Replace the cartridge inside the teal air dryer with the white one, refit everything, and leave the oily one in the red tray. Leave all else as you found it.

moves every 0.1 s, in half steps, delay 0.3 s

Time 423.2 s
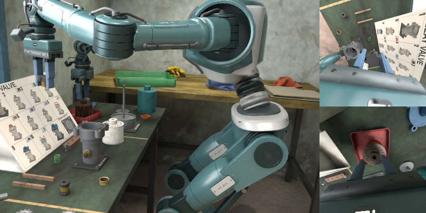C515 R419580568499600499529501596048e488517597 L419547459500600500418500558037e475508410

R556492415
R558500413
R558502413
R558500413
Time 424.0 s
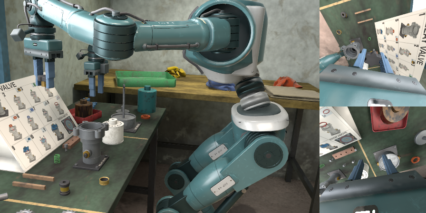C515 R441570536499600500529500596054e488511597 L419547459500600500418500558037e475509410

R555506417
R548524427
R539544443
R523548465
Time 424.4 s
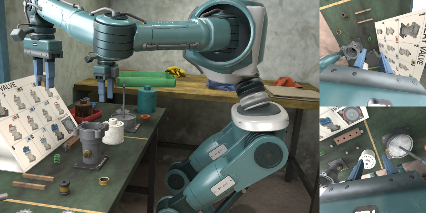C515 R454571518500600500529500596054e484511589 L419547459500600500418500558037e475509410

R509540486500500500500
R501524498
R499510502
hold
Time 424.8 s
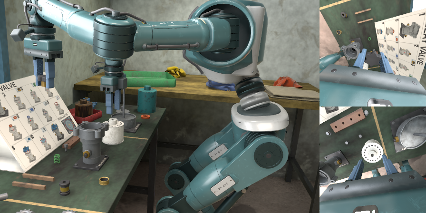C515 R461578508500600500529500596054e483516580 L419547459500600500418500558037e475509410

R500500500
R500502500500500500494
R497514501
R497530501
R497536501
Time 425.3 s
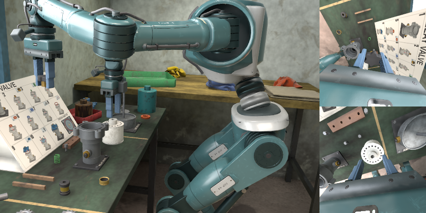C515 R461581507500600500529500596054e483517579 L419547459500600500418500558037e475509410

R497532503
R497524501
R500518500
R500510500
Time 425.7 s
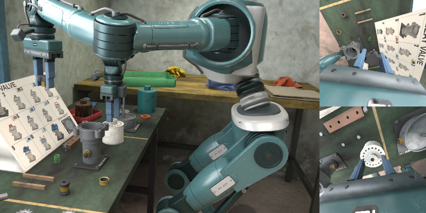C515 R461586508500600500529500596048e483520579 L419547459500600500418500558037e475509410

hold
R499508502501500498460
R499508502501500498460
R502508501502500501460
